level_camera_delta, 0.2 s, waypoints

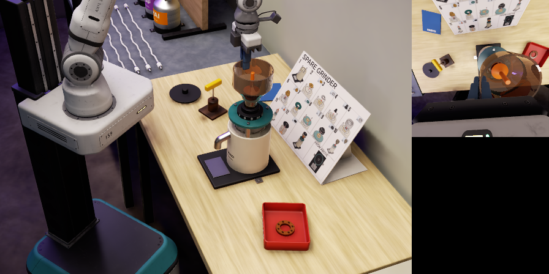R 119 989 1511, 0 100 0, 35 0 -94, 4. Base. Camera 1343, 0 64 76, 100 0 0

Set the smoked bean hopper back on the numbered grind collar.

R499500501500500500496 B500500500
